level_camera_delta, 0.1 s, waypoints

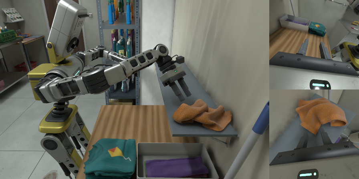R 204 356 651, 49 74 -46, -68 0 -73, 43. L -43 486 1100, -2 28 -96, -100 0 2, 39. Base. Camera 1559, 0 45 89, 100 1 0

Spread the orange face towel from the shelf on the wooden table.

R515518489500500500500 L500500500501500500500 B500500500
